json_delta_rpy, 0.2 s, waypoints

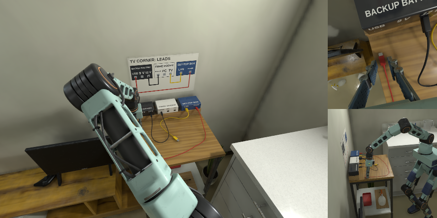R 619 -124 36, 16 -7 -98, -36 -93 1, 32. Base. Camera -8 88 697, 65 -43 -63, -55 -84 0

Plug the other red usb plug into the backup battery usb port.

{"arm": {"position": {"x": 0.0, "y": 0.0, "z": -11.0}, "rotation": {"roll": 0.0, "pitch": -0.2, "yaw": 0.0}}}
